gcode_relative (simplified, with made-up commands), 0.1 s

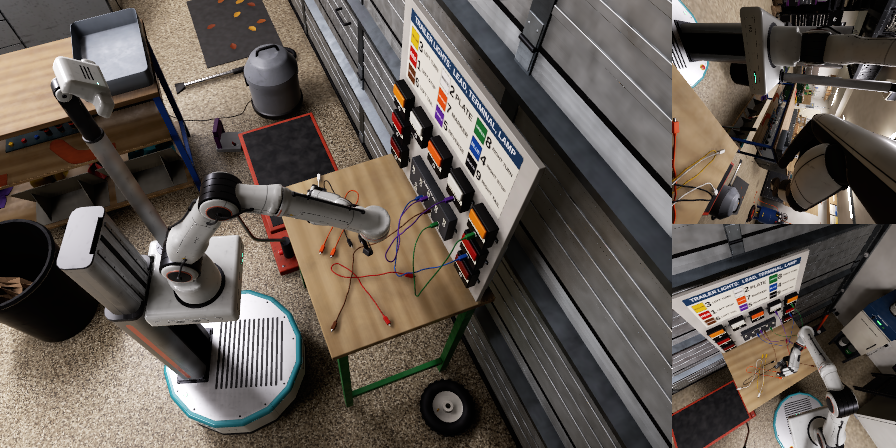R 485 191 284, -5 84 -54, -100 -4 3, 8, tips 21 46 176, 22 88 178, 9 62 105, -14 57 94, -30 55 84. Base. Camera 557 -707 1564, -2 53 -85, 100 -5 -5

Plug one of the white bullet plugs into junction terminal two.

G91 G1 X-9.4 Y15.8 Z-9.1 A0.2 B-0.1 C4.2 S7.7
